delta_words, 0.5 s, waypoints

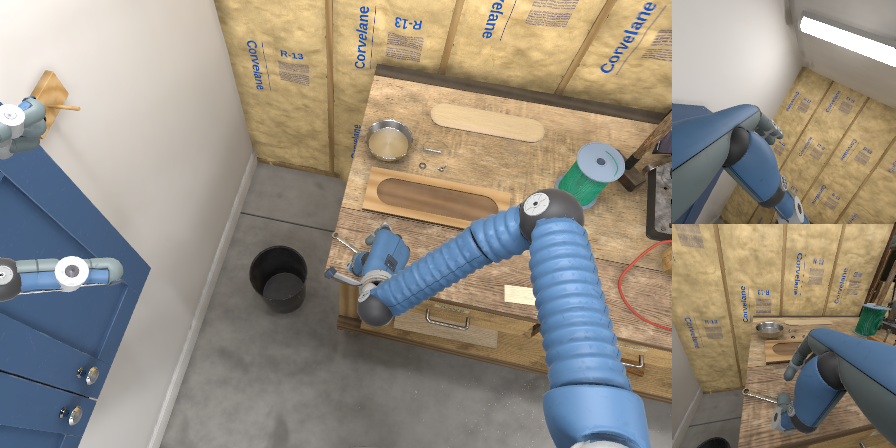R 72 1323 557, -30 88 38, 63 -12 77, 14, tips 29 47 176, 31 104 179, 11 70 119, -18 64 107. L -278 455 253, 74 38 56, 50 25 -83, 154, tips 26 17 196, 37 -167 199, 7 -168 200, -22 -169 194. Camera 1558, 0 90 43, 100 0 0

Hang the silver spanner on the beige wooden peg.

R left 12 down 68 away 26 tipnear 13 tipright 6 open 1t500500500i500500500m500500500r500500500 L right 0 tipaway 0
